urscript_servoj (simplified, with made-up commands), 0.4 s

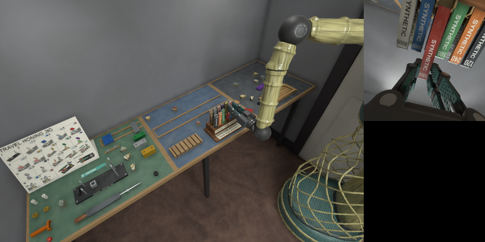R joints 102 -18 24 96 54 107 -16, 764 4 201, 81 -58 8, 58 82 0, 24. Torso joints 829. Base. Camera 640 858 954, 35 -62 -71, -92 -39 -11
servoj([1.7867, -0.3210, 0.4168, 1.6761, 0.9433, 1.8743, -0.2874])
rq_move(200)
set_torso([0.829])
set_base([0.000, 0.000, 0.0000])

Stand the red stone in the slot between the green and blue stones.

servoj([1.7678, -0.3228, 0.4062, 1.6602, 0.9380, 1.8718, -0.2849])
rq_move(222)
set_base([0.000, 0.000, 0.0002])
